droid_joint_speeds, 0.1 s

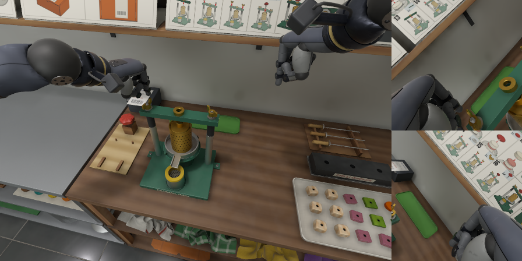R joints 110 50 -81 119 -102 79 -126, 503 -134 351, 12 4 -99, 95 30 13, 0, tips 21 45 80, 17 49 125, 6 43 75, -10 40 66, -22 39 60. L joints 119 66 -111 124 67 -44 46, 535 195 266, 27 -12 -96, -86 41 -29, 0, tips 21 -44 80, 16 -58 127, 6 -44 74, -10 -40 66, -23 -39 59. Torso joints 641. Base. Camera 130 7 572, 68 8 -73, 11 -99 0

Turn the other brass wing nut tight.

[-0.19, -0.44, -0.18, 0.24, -0.76, -0.01, 0.82, 1.00, 0.000, 0.000, 0.000, 0.000, 0.000, 0.000, 0.000, 0.000, 0.000, 0.000, 0.000, 0.000, 0.000, 0.000, 0.000, 0.07, -0.09, 0.02, -0.43, 0.69, -0.19, -0.69, 1.00, 0.000, 0.000, 0.000, 0.005, 0.039, -0.010, 0.000, 0.000, 0.000, 0.000, 0.000, 0.000, 0.000, 0.000, 0.000, -0.001, 0.000, 0.000, 0.01]
